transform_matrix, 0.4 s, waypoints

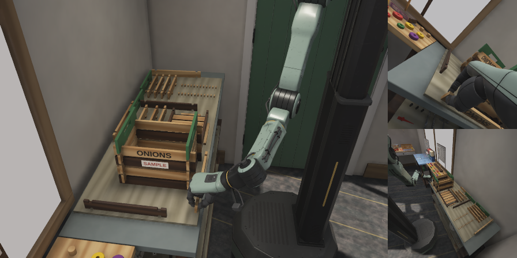R 441 478 51, 22 -15 -96, 96 -12 24, 0, tips 20 44 148, 23 67 150, 8 53 78, -13 45 71. Base. Camera 346 1273 948, 10 -81 -58, -99 -12 -1
matrix: 0.153 0.963 0.223 0.441 0.981 -0.120 -0.154 0.478 -0.121 0.242 -0.963 0.051; gripper: 0.000; thumb: 0.020 0.044 0.148; index: 0.023 0.067 0.150; middle: 0.008 0.053 0.078; ring: -0.013 0.045 0.071
base: 0.000 0.000 0.000

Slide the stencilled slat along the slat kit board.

matrix: 0.156 0.963 0.222 0.440 0.980 -0.123 -0.155 0.466 -0.122 0.241 -0.963 0.052; thumb: 0.022 0.059 0.143; index: 0.025 0.051 0.144; middle: 0.008 0.053 0.079; ring: -0.013 0.046 0.071
